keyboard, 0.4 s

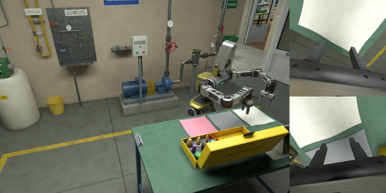R 878 936 1382, 10 99 -5, 9 -6 -99, 60. L 1101 931 1486, -8 100 -4, -53 -1 85, 64. Base. Camera 1037, -1 49 87, 100 2 0

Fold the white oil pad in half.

R> d13 f26 w29 i3 q9 L> d4 f24 s9 k1 e12 j1 x3
